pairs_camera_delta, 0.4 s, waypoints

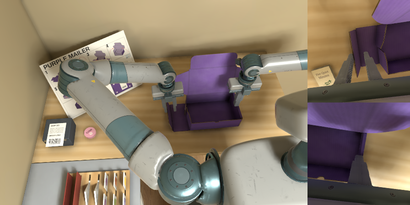R 387 1 1182, 4 55 83, 100 -9 1, 0. L 76 29 1174, 13 54 83, 99 -14 -6, 30. Base. Camera 1081, -3 -56 -83

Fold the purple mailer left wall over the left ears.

R: position x=+1 y=+7 z=+9 rotation rx=-0.3 ry=-0.3 rz=+0.2 | L: position x=-74 y=+16 z=+17 rotation rx=+0.7 ry=+10.2 rz=-6.8 grip=-21 | base forward=+0 left=+0 turn_left=+0.0
